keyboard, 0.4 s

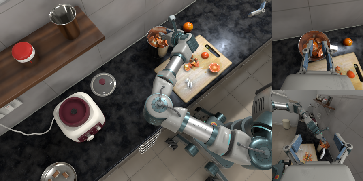R 400 659 607, -91 7 -42, -42 -32 85, 96. L 124 891 636, -33 64 69, 91 1 42, 29. Camera 1086, -2 94 35, 100 2 0

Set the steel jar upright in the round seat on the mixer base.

L> d83 f10 s2 k4 e3 l2 z18
